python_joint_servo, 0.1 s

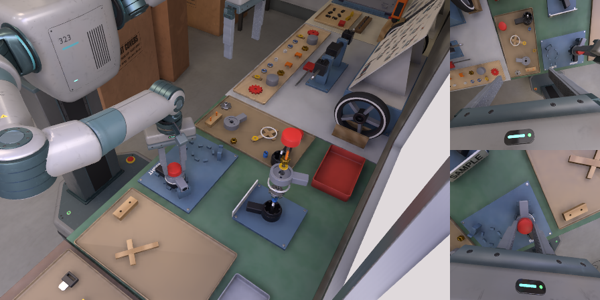R joints 99 26 -103 118 -87 79 -52, 497 -68 879, 0 0 -100, -60 -80 0, 42. L joints 126 47 -100 109 119 -98 58, 511 253 1135, 0 0 -100, -6 -100 0, 128. Torso joints 636. Base. Camera 941 -518 1642, -35 58 -74, 83 55 4
right.servo_j([1.720, 0.457, -1.790, 2.060, -1.526, 1.372, -0.915])
right.gripper.move(0.042)
left.servo_j([2.204, 0.824, -1.742, 1.909, 2.072, -1.709, 1.020])
left.gripper.move(0.128)
torso.move(0.636)
base.move(0.000, 0.000, 0.000)

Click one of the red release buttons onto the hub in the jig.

right.servo_j([1.719, 0.456, -1.790, 2.059, -1.525, 1.372, -0.916])
right.gripper.move(0.057)
left.servo_j([2.107, 0.704, -1.705, 1.681, 2.002, -1.739, 0.599])
